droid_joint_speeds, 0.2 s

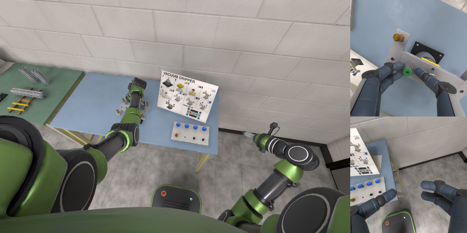R joints 35 -12 137 52 -102 75, 443 -330 332, 59 -13 -80, -20 -98 1, 44, tips 0 -31 129, 12 30 131, -12 30 131. L joints 11 31 56 -34 -92 -82, 626 371 134, 4 -9 -99, -31 94 -10, 24, tips 0 21 146, 12 -20 146, -12 -20 147. Torso joints 828. Base. Camera 101 12 969, 51 9 -85, 18 -98 0

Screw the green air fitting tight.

[0.00, 0.00, 0.00, 0.00, 0.00, 0.00, 0.65, 0.000, 0.000, 0.000, 0.000, 0.000, 0.000, 0.000, 0.000, 0.000, 0.08, 0.39, -0.68, 0.63, -0.72, 1.95, 0.82, 0.000, 0.000, 0.000, 0.000, 0.000, 0.000, 0.000, 0.000, 0.000, 0.000, 0.000, 0.000, 0.00]
